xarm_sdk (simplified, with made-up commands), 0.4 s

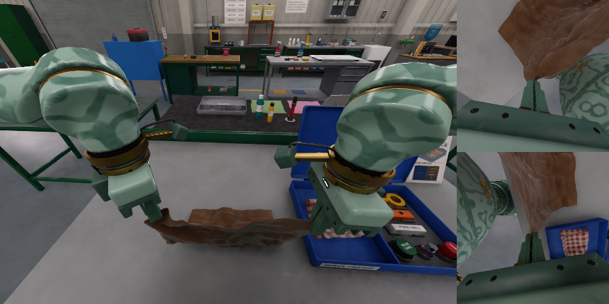R 302 -137 302, -4 4 -100, 100 2 -4, 2. L 301 154 311, -4 -5 -100, -82 -57 6, 2. Base. Head 4 38. Camera 146 6 582, 78 6 -62, 7 -100 0
right.set_servo_cartesian([302.3, -137.0, 302.1, -177.5, -2.3, 91.1])
right.set_gripper_position(15)
left.set_servo_cartesian([301.3, 153.8, 311.4, 176.3, -1.2, -54.9])
left.set_gripper_position(15)
base.move(0.0, 0.0, 0.0)
head.move(4.2, 38.2)

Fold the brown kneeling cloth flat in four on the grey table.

right.set_servo_cartesian([242.1, -138.0, 237.2, -164.4, -2.4, 90.5])
right.set_gripper_position(0)
left.set_servo_cartesian([241.9, 152.4, 245.8, 164.9, 6.2, -55.4])
left.set_gripper_position(0)
head.move(4.2, 38.3)
